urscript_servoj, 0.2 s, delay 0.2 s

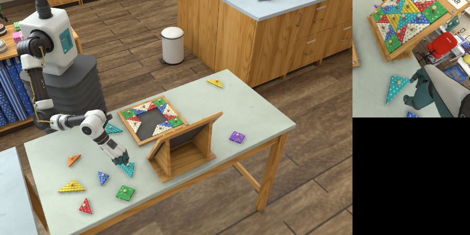R joints 18 31 95 25 -75 10, 523 -417 71, 0 0 -100, 99 -13 0, 22, tips 15 21 124, 15 73 126, 6 43 74, -10 40 66, -22 39 60. Torso joints 403. Base. Camera 1073 -1209 1182, -24 70 -68, 95 31 -2
servoj([0.3111, 0.5420, 1.6589, 0.4427, -1.3140, 0.1711])
rq_move(196)
set_thumb([0.015, 0.021, 0.124])
set_index([0.015, 0.073, 0.126])
set_middle([0.006, 0.043, 0.074])
set_ring([-0.010, 0.040, 0.066])
set_little([-0.022, 0.039, 0.060])
set_torso([0.403])
set_base([0.000, 0.000, 0.0000])

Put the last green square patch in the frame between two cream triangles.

servoj([0.4837, 0.5329, 1.3874, 0.3431, -1.2569, 0.2275])
rq_move(198)
set_thumb([0.015, 0.021, 0.125])
set_index([0.015, 0.072, 0.125])
set_ring([-0.010, 0.041, 0.065])
set_little([-0.021, 0.039, 0.060])
set_base([0.000, 0.000, 0.0001])
